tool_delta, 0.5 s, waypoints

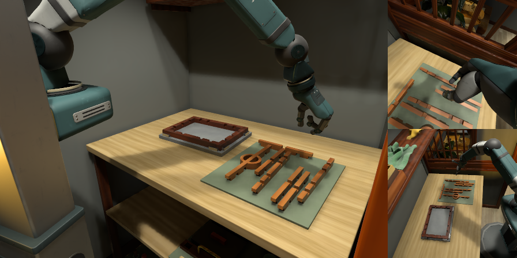R 319 261 667, -1 86 51, 68 38 -62, 13, tips 15 27 124, 15 66 126, 6 44 75. Base. Camera 452, -1 36 93, 100 3 0

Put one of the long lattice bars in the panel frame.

R473544586500500500499t499500500i500500500 B500500500
